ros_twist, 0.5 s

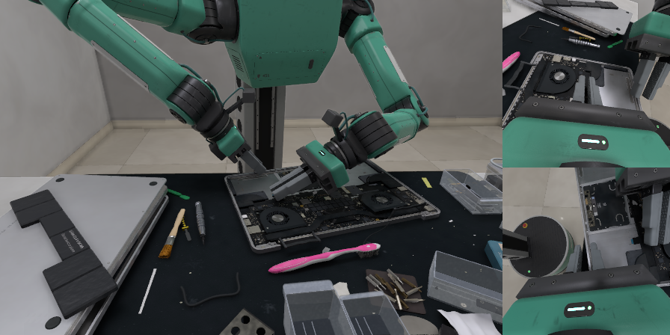R 461 -223 24, 4 64 -77, 100 -6 0, 18. L 581 -225 29, -6 -89 -46, -100 6 1, 7. Camera 1037 -436 346, -84 29 -47, 32 95 0

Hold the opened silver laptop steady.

right_twist: {linear: {x: 0.001, y: 0.000, z: -0.005}, angular: {x: 0.00, y: 0.00, z: 0.00}}
right_gripper: {position: 0.000}
left_twist: {linear: {x: -0.001, y: -0.002, z: -0.007}, angular: {x: 0.00, y: 0.00, z: 0.00}}
left_gripper: {position: 0.009}
